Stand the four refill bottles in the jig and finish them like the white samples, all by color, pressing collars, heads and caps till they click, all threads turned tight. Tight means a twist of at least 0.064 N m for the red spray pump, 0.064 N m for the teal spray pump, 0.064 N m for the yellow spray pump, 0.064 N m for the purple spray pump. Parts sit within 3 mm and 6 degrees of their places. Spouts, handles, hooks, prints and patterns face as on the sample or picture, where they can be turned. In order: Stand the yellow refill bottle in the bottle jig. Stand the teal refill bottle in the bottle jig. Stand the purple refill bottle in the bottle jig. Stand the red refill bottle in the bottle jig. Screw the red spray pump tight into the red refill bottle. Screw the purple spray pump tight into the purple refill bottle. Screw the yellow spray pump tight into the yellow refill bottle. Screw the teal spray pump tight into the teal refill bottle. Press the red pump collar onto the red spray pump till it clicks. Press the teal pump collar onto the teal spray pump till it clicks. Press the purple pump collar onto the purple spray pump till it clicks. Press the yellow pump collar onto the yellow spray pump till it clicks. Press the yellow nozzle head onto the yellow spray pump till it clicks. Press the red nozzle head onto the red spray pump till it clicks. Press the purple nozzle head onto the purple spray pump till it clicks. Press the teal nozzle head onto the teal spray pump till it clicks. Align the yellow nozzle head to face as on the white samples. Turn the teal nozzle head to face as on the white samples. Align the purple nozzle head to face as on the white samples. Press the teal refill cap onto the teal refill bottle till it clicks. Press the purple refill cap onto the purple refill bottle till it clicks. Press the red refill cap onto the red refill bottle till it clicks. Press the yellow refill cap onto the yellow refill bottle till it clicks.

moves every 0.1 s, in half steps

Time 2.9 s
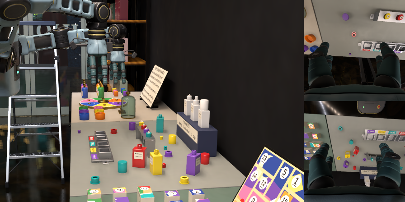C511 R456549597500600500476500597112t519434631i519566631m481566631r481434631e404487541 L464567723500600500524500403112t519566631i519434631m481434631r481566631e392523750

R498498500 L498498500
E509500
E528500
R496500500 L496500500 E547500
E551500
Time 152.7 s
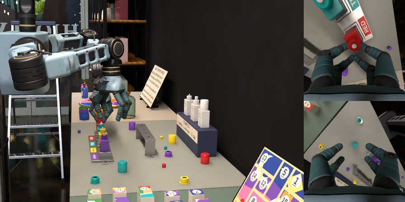C511 R471578583503600497413504548051t519466631i519534631m481535631r481466631e417538530 L449608698504600507407501537018t518517629i519482630m481495631r481504631e424524762

R495516473506524503500e479564504
R493514472503520505500e479546502
R492510476502516502500e483528503
R492506486
R495502495500504500500
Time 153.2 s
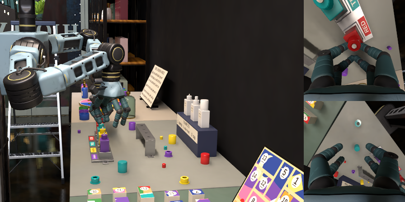C511 R470581578500600500420500560051t519466631i519534631m481535631r481466631e413549531 L449608698504600507407501537018t518517629i519482630m481495631r481504631e424524762

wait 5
R496498501
hold
hold
hold
L498500502500500500500
hold
hold
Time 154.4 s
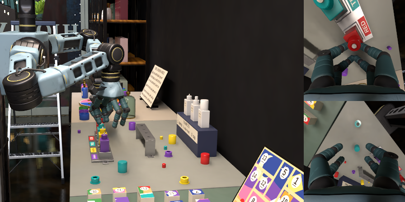C511 R470581578500600500421500561051t519466631i519534631m481535631r481466631e413549531 L449608698504600506407501537018t518517629i519482630m481495631r481504631e424524762

hold
R479514494e477526502 Lt501478489i500534480m500534473r500466473
R460532487502500498500e445544502 L498502500502502500500t500495498i500509497m500509495r500491495
R449562481505500497500e418548504 Lt500501500i500499500m500497500r500503500
R453584481505500497500e409526500 L496502501502500498500t500503500i500497500m500495500r500505500
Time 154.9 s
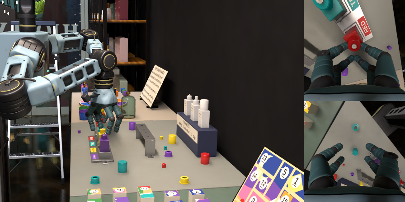C511 R464588575502600503420500561051t519466631i519534631m481535631r481466631e405555532 L449608698504600507408501538023t518519629i519480630m481493631r481507631e424524761

R464602486505500497500e419510500 L498498502t500506501i500494500m500490500r500510500
R477610492505500497500e435508503 L498492502500498500500t500515502i500486501m500477500r500523500
R485614495505500495500e449522513 L500472502498500502500t500513502i500486501m500480500
R491610496e461528515 L503452507496498501500t500505501i500494501
R492594499 L526444525493490503500t500498500i500502500
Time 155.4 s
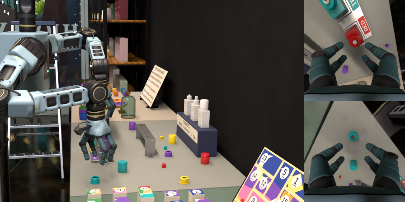C511 R460613573504600506421499561051t519466631i519534631m481534631r481466631e391559534 L449603699504600506407501537048t518531631i519467631m481471631r481529631e423523762

R494574501 L552448550493480503500m500498500r500502500
R498544502500500498500 L577460570495472503500
L589470583495468503500m500501500r500499500
L594476588496466501500
L593482585496468501500
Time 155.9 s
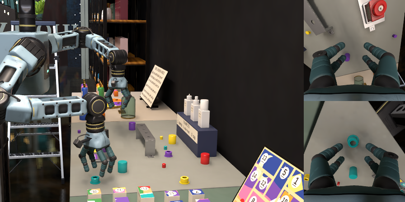C511 R460621573505600506420500561051t519466631i519534631m481534631r481466631e389561535 L467595715500600502401500516042t518529631i519471631m481471631r481529631e416521767

L580490573496472499500
L563498558498478500500
L536502535500486498500e509500494
L515502517e507492493
Le503492496
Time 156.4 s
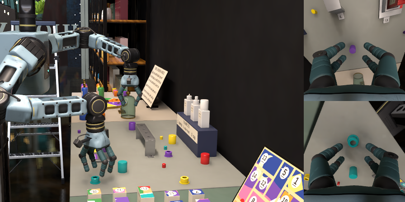C511 R460621573505600506420500561051t519466631i519534631m481535631r481466631e389561535 L478594724500600500400500503042t518529631i519471631m481471631r481529631e417522767

hold
hold
R500506500t500505500i500495500m500495500r500505500
R502516500
R502524500m500495500 L498500500
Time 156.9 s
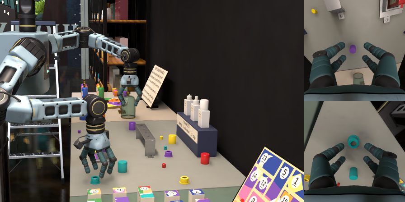C511 R460622573505600506420500561044t519470631i519530631m481531631r481469631e389561535 L478594724500600500400500503042t518529631i519471631m481471631r481529631e417521767

R502526500t500504500i500495500m500495500r500505500
R500522500t500504500i500495500m500495500r500505500
R500516500t500504500m500495500
R498510502t500504500i500496500m500495500r500505500
Rt500504500i500496500m500495500r500505500
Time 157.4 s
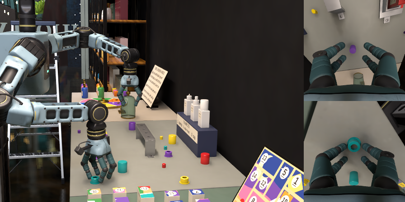C511 R460627573505600506420500561033t519476631i519524631m481524631r481475631e390562535 L478594724500600500400500503042t518529631i519471631m481471631r481529631e417521767

R498502500t500504500i500496500m500495500
Rt500504500i500496500m500495500r500504500
Rt500504500i500496500m500495500r500504500
Rt500504500i500496500m500495500r500504500
Rt500499500i500501500m500495500r500504500
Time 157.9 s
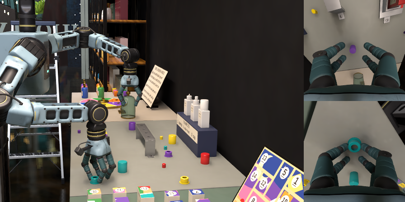C511 R461627573505600506420500561024t519480631i519521631m481517631r481481631e390562535 L478594724500600500400500503042t518529631i519471631m481471631r481529631e417521767

Ri500501500m500495500r500504500
Rm500495500r500504500
Rm500495500r500504500
Rm500495500r500504500
Rm500495500r500504500
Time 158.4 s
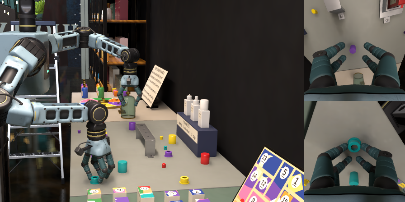C511 R461627573505600506420500561027t519479631i519522631m481510631r481487631e390562535 L478594724500600500400500503042t518529631i519471631m481471631r481529631e417521767

Rm500495500r500504500
Rm500495500r500499500
Rt500503500i500494499m500495498r500504499
Rt500509497i500485495m500488493r500513494
Rt500504500i500495500m500499500r500504500
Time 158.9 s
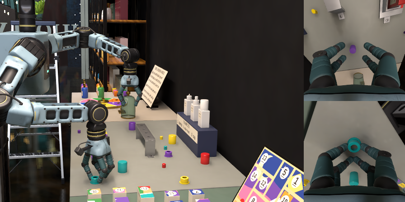C511 R461627573505600506420500561022t519481630i519519631m481504629r481491630e390562535 L478594724500600500400500503042t518529631i519471631m481471631r481529631e417521767

R498494502t500498500i500501500r500503501 L497498504
R498472502 L495496517500496500500
R499444506t500499500r500504500 L492494535500490500500
R501414516502500502500t500505499i500492498m500493497r500506497 L486492556500484500500
R503396531t500511497i500483494m500485492r500514492 L484492570500480500500
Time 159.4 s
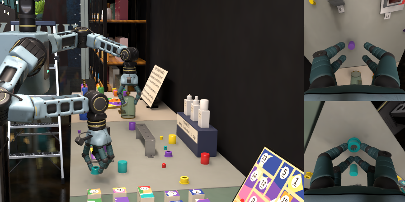C511 R461617575504600507421499561023t519480631i519519631m481505631r481493631e391561534 L477593731500600500400500496042t518529631i519471631m481471631r481529631e414521769

R507394552t500516494i500476490m500478486r500521487 L487498565500482500500
R510404571m500479487e580460482 L489504549500486500500
R510430579e593442482 L493506527502492500500
R511454577502500502500t500514495 L496504511
R507470572e588442497
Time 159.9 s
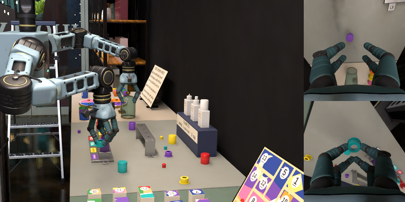C511 R463600590504600507420499560021t519481630i519518631m481504630r481494630e407552531 L475594739500600501401500488042t518529631i519471631m481471631r481529631e409522772

R506480578504502503500e580506520
R506486590e580572553
R509488609502500500500e590596575
R507488621e601576585
R504488627e604544587
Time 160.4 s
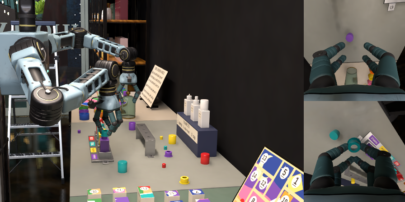C511 R465597612503600507421498561021t519481630i519518631m481504630r481494630e426562542 L475594739500600501401500488042t518529631i519471631m481471631r481529631e409522772

R500490628e602518587
R494490627e598500588
R488490626e592488589
R482490623e585476592
R480492622e579466593
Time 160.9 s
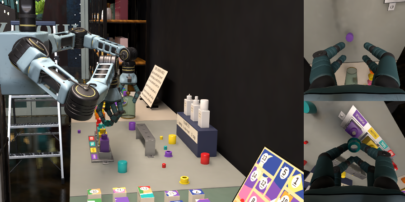C511 R464595641503600506421498561021t519481630i519518631m481504630r481494630e448563563 L475594739500600501401500488042t518529631i519471631m481471631r481529631e409522772

R476492622e572460600
R474492621e556470607
R470492623e541482615
R466494622e530478615
R466500610e520480605
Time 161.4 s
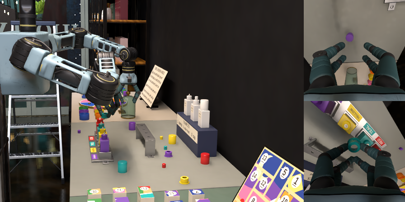C511 R458594668503600506421499561021t519481630i519518631m481504630r481494630e460556587 L475594739500600501401500488042t518529631i519471631m481471631r481529631e409522772

R472504589
R481506560 L498498498
R489504530504500501500
hold
hold
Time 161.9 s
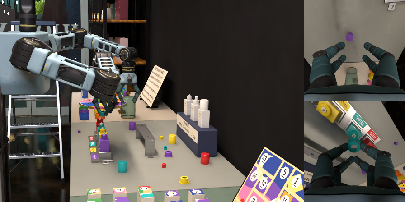C511 R455595678503600507421498561021t519481630i519518631m481504630r481494630e461554600 L475594739500600501401500488042t518529631i519471631m481471631r481529631e409522772

hold
hold
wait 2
R501500494 L499498496
hold
hold
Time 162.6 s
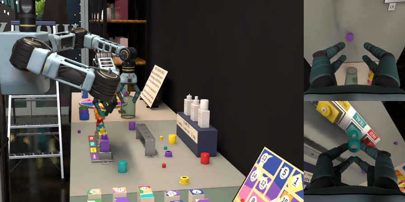C511 R455595678503600508421498561021t519481630i519518631m481504630r481494630e461555599 L475594739500600501401500488042t518529631i519471631m481471631r481529631e409522772

L497498495
L496498497
hold
R496500497t500516494i500474488m500476485r500523486
R490510490t500519492i500469483m500472480r500528481
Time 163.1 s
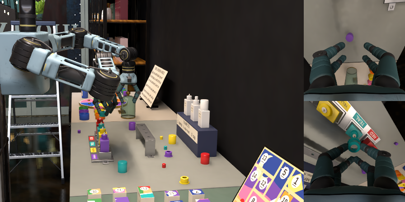C511 R455595678503600508421498561021t519481630i519518631m481504630r481494630e461555599 L475594739500600501401500488042t518529631i519471631m481471631r481529631e409522772

R484522485t500520492i500468483m500471480r500529481
R486534485
R491540492
R496542497
R498538498
